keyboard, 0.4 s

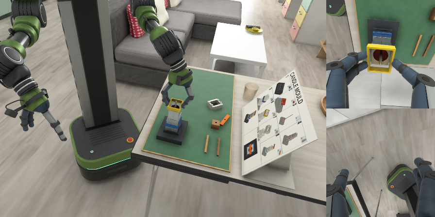R -351 568 528, 5 99 -12, -92 9 39, 126, tips 0 -75 146, 12 74 147, -12 74 147. L 84 583 719, -6 99 -11, 95 2 -30, 45, tips 0 30 145, 12 -32 146, -12 -32 146. Base. Camera 1518, 4 65 76, 100 -6 0

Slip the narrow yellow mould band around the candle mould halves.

L> d1 f10 w2 k1 x15
